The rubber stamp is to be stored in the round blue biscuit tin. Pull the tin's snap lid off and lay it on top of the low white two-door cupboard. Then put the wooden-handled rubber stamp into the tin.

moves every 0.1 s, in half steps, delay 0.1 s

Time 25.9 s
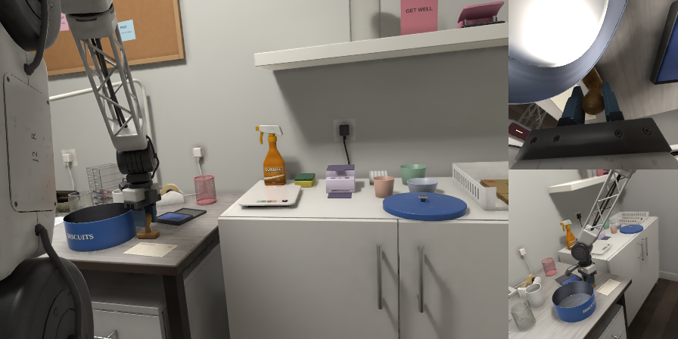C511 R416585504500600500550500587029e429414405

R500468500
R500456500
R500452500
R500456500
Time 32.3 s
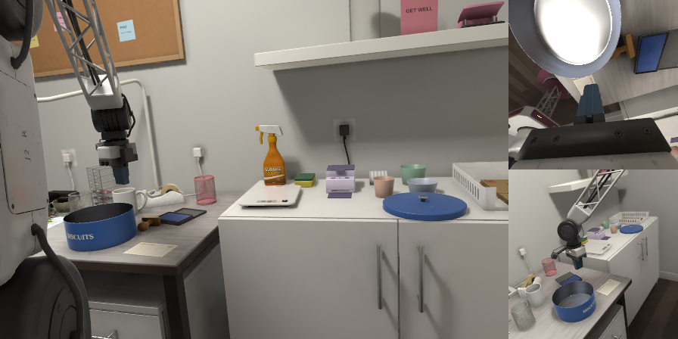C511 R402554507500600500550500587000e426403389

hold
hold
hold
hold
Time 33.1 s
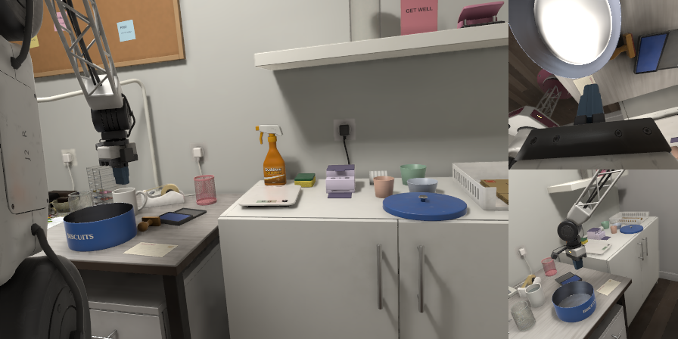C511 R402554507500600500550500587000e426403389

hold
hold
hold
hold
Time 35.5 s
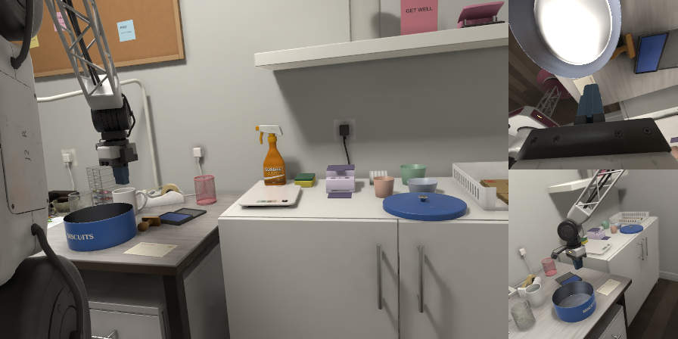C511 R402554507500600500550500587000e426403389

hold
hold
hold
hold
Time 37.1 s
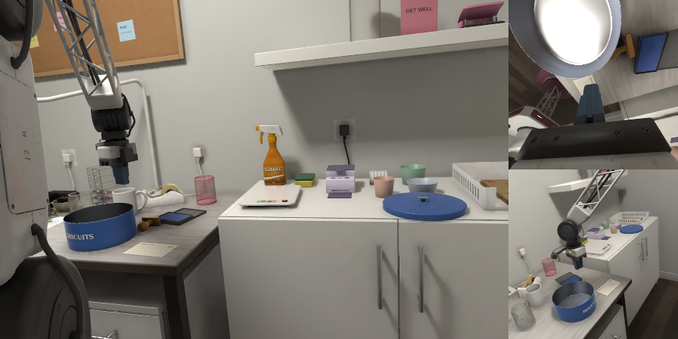C511 R402554507500600500550500587000e426403389

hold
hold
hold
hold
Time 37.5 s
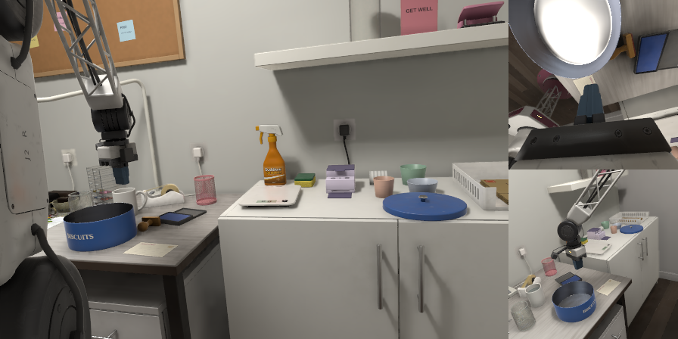C511 R402554507500600500550500587000e426403389

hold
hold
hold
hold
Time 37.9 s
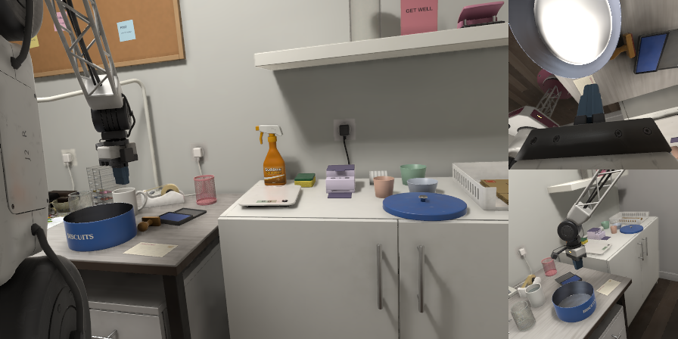C511 R402554507500600500550500587000e426403389

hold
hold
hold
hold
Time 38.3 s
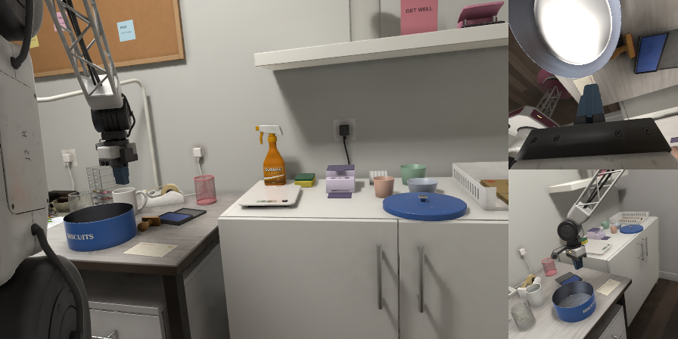C511 R402554507500600500550500587000e426403389

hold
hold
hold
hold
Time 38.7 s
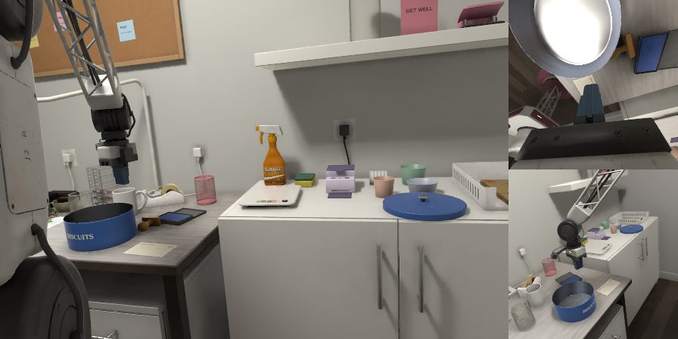C511 R402554507500600500550500587000e426403389

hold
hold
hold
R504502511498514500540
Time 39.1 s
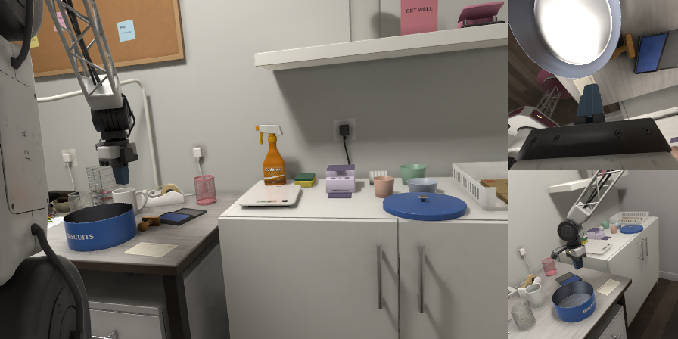C511 R402554507500600500550500587000e426403389

R508506520497530497540
R509508525495534497540
R509510525494534499540
R511508525494536499540
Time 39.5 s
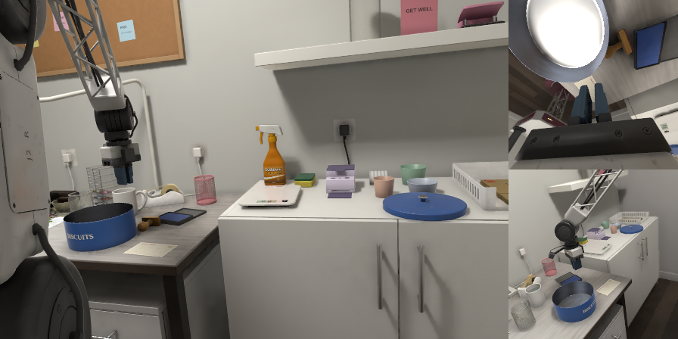C511 R403554510501600497564501577016e426405393

R511508525494536499540
R509508525495534497530
R509508525495534497500
R509508525494536499500
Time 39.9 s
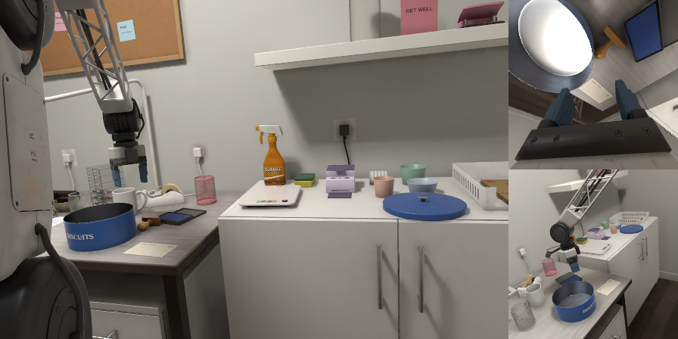C511 R405556516501600492582503557074e426408400

R509508525494536499500
R509508525497534497500
R511510525495534497500
R511506525494534499500
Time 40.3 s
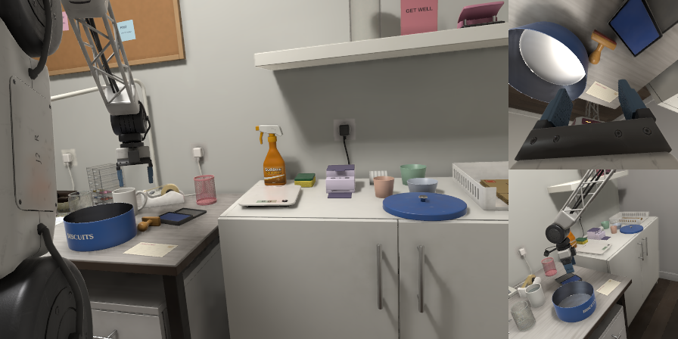C511 R407558521500599488594504533075e427412406

R509508525496534499500
R507510524495534497500
R509510525495536497500
R509512523494536499500
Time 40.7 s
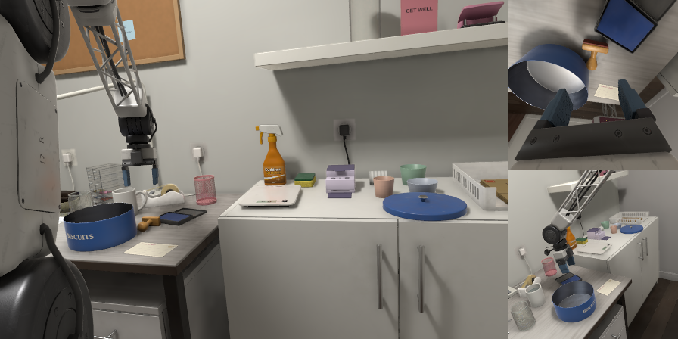C511 R409560527498599484600503508075e428415411

R507516522494534499500
R505518522496534499500
R506522518497532497500
R507528516497522497500
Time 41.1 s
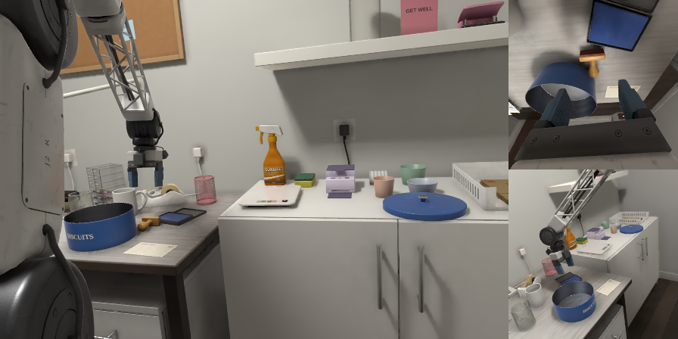C511 R411563531495598481598501481075e429419417

R505538513498512500500
R503554505
R498560498
R497554493
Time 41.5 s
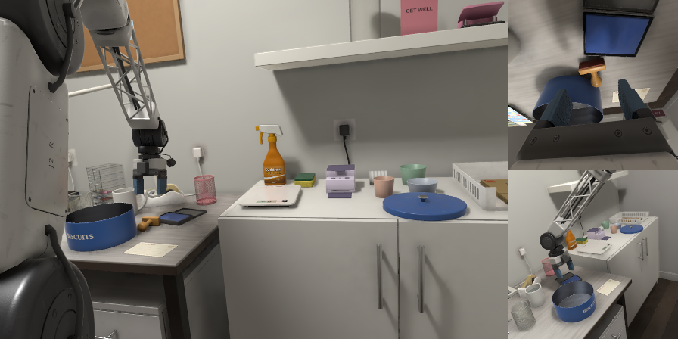C511 R412571534494598480595500470075e429424423

R497536493
R498518498
hold
R500500500
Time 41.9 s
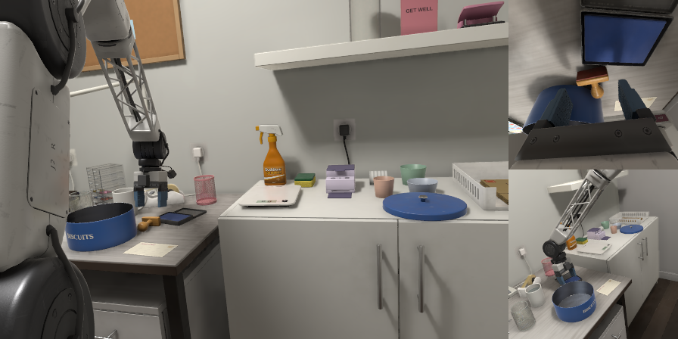C511 R411580533494598480595500470075e428428426

hold
hold
hold
hold
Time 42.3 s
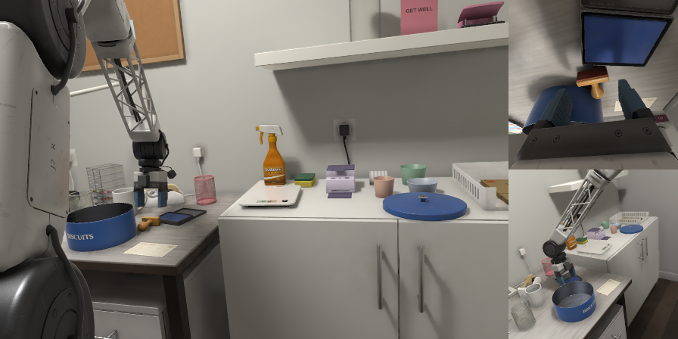C511 R411580533494598480595500470075e428428426

hold
hold
hold
hold
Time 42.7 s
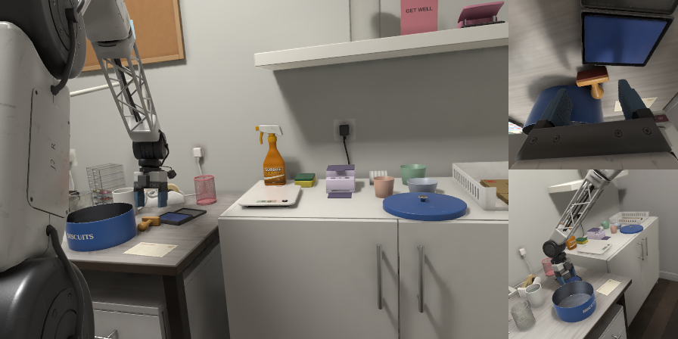C511 R411580533494598480595500470075e428428426

hold
hold
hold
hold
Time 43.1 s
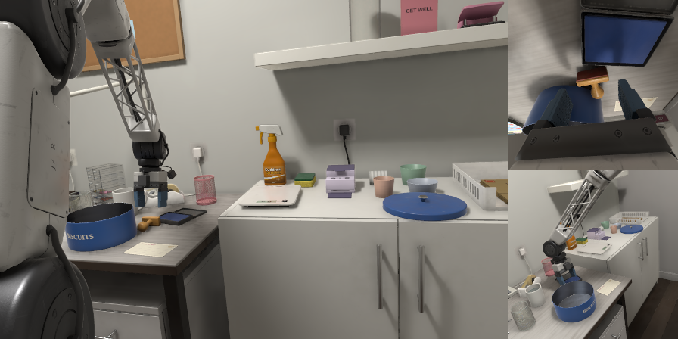C511 R411580533494598480595500470075e428428426

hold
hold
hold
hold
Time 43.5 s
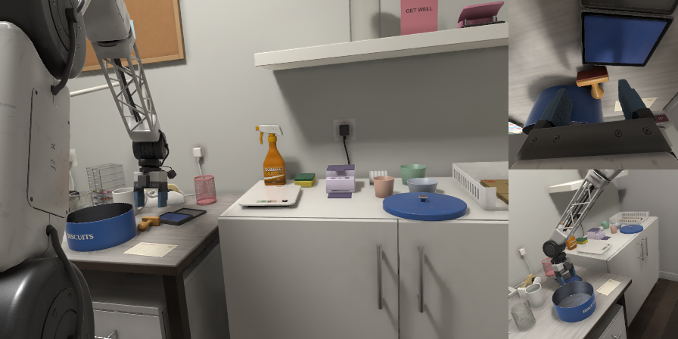C511 R411580533494598480595500470075e428428426

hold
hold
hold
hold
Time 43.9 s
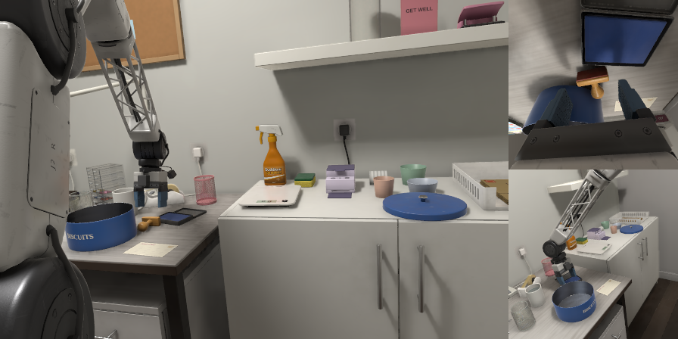C511 R411580533494598480595500470075e428428426

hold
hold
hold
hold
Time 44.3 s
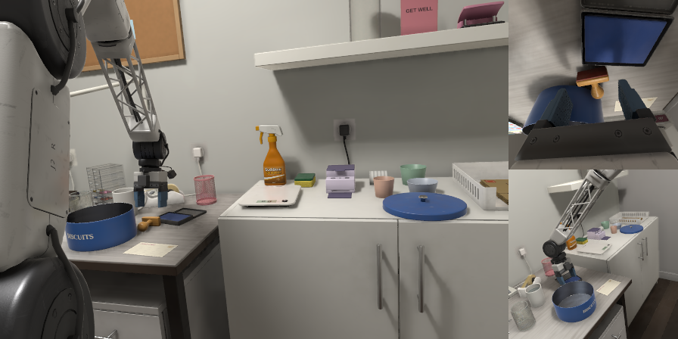C511 R411580533494598480595500470075e428428426

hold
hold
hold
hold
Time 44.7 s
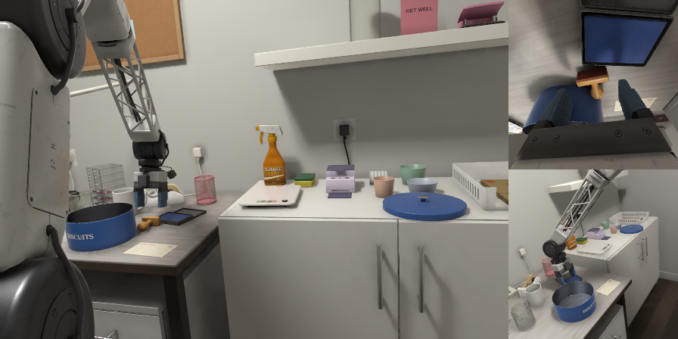C511 R411580533494598480595500470075e428428426

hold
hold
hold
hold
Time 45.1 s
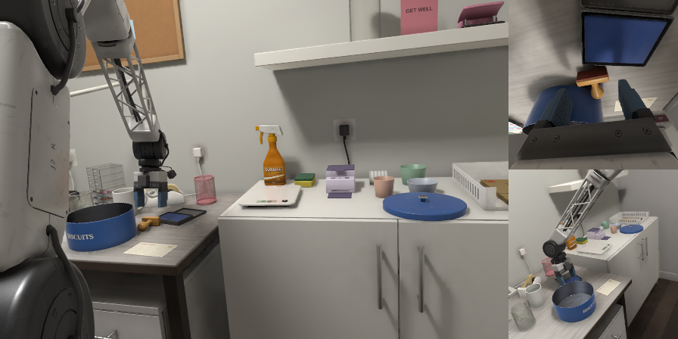C511 R411580533494598480595500470075e428428426

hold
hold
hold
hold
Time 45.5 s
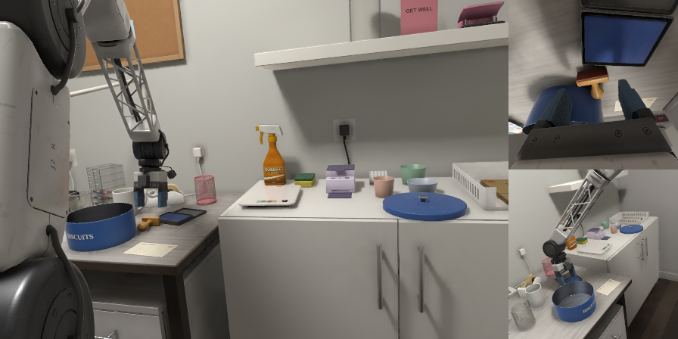C511 R411580533494598480595500470075e428428426

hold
R500504498
R497518495
R495532493
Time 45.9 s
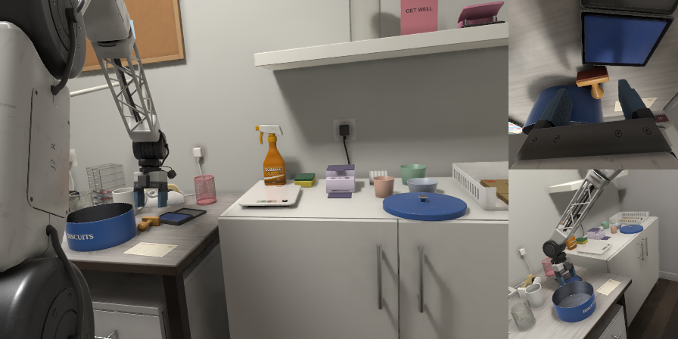C511 R411581533494598480595500470075e428428427

R496536491
R496534491
R497530493
R499526496
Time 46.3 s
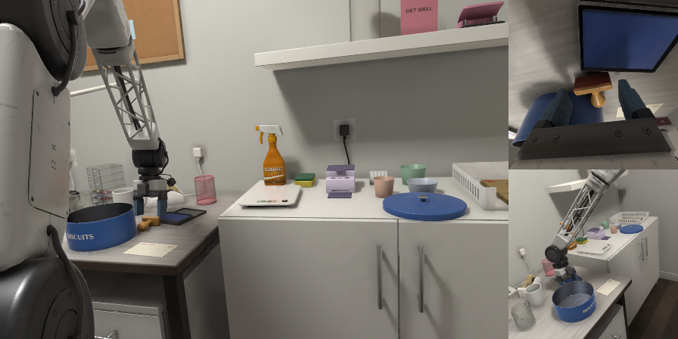C511 R410588531494598480595500470075e427431429

R498516498
hold
hold
R502500500500500500460
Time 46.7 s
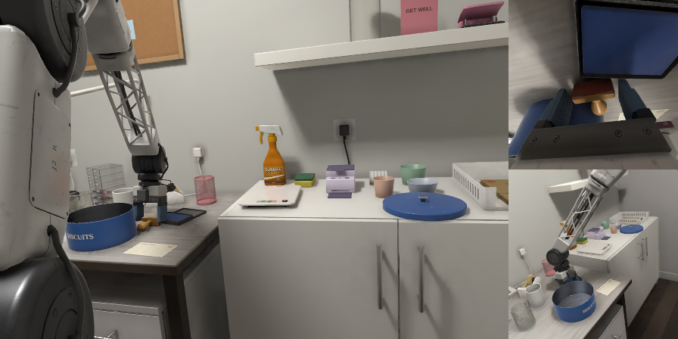C511 R410591530494598480595500470075e427432430

R502500500500500500460
R500500500500500500460
hold
R500500500500500500460
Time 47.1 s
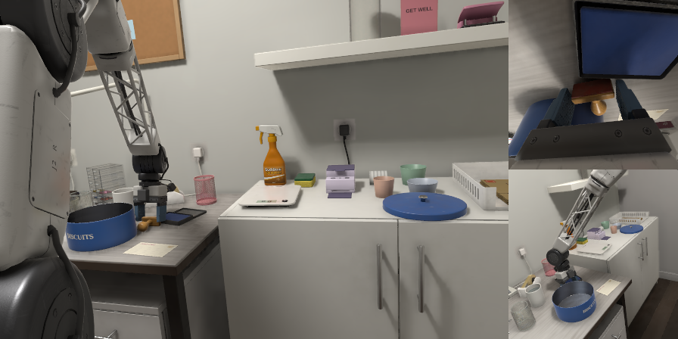C511 R410591530494598480595500470062e427432430

R500500500500500500490
R500500500500500500490
R500500500500500500490
hold
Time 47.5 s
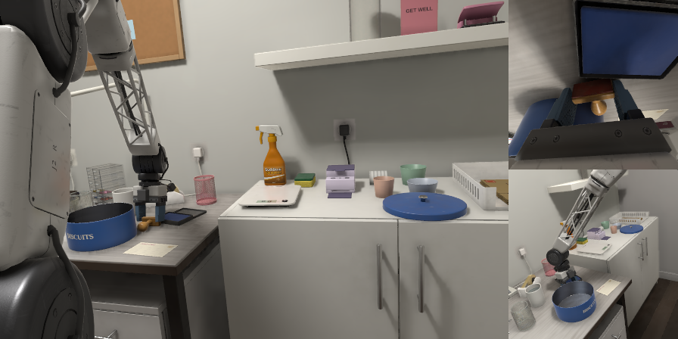C511 R410591530494598480595500470061e427432430

hold
hold
hold
hold
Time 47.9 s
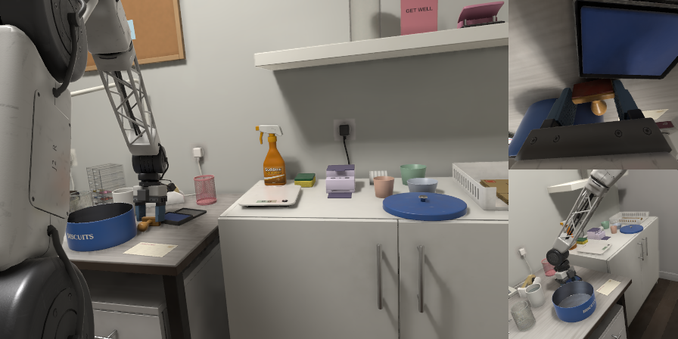C511 R410591530494598480595500470061e427432430

R504484501
R508466502
R509450504
R511446505
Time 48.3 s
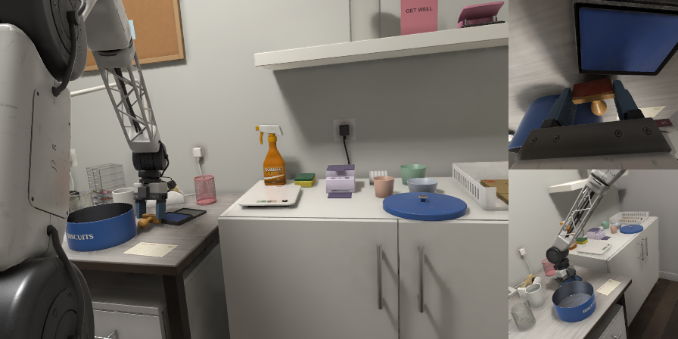C511 R411587531494598480595500470061e428430428

R509452504
R506468501
R504486501
hold
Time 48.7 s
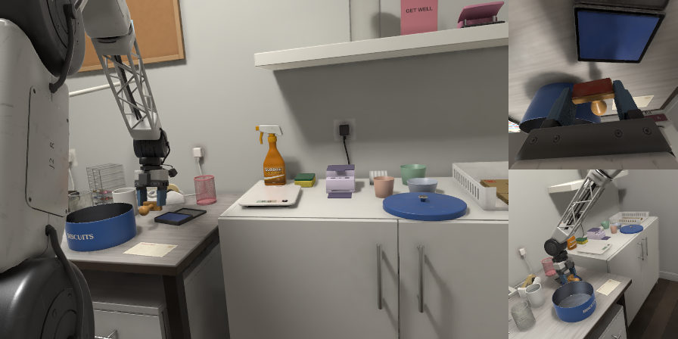C511 R413577531494598480595500470061e429426424

R500500500
hold
hold
R502482500
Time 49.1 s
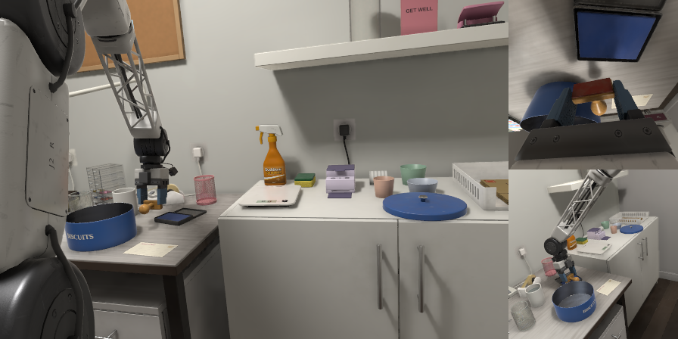C511 R413577531494598480595500470061e429426424

R503460503
R502434502
R493424494
R463438473
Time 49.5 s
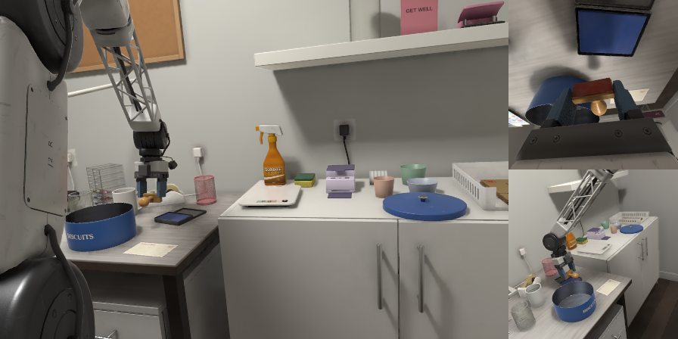C511 R413569532494598480595500470061e430422420

R433464454
R416484444
R413494441
R413506439
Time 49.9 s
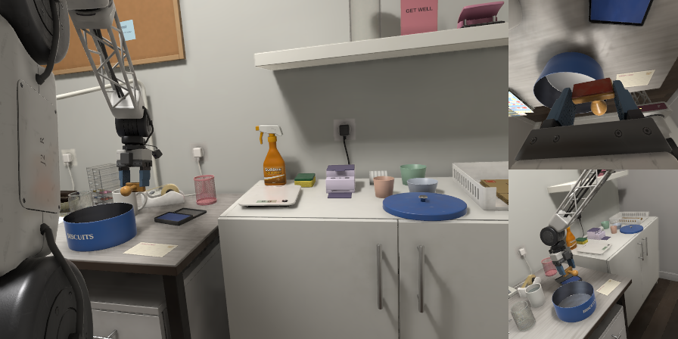C511 R399560522494598480595500470061e423415409

R414514444
R429542451
R447570463
R472590479
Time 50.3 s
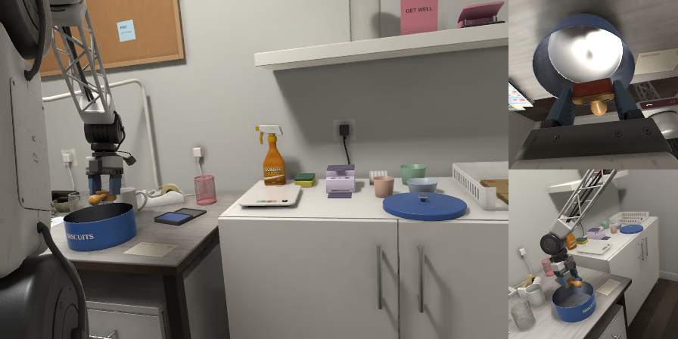C511 R383564511494598480595500470061e417414406

R489592493
R498580500
R500560500
R502540500
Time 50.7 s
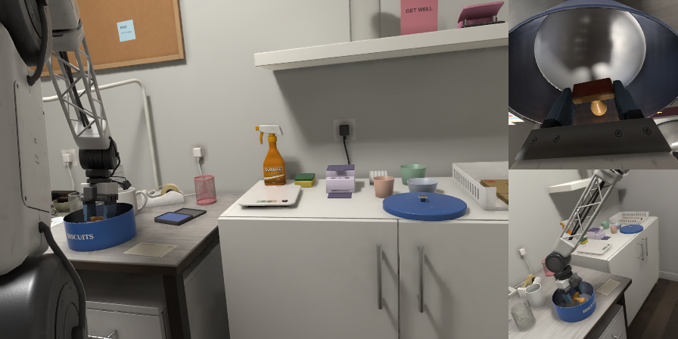C511 R379583508494598480595500470061e413422414

R502524500
R500514500
R500512500
hold
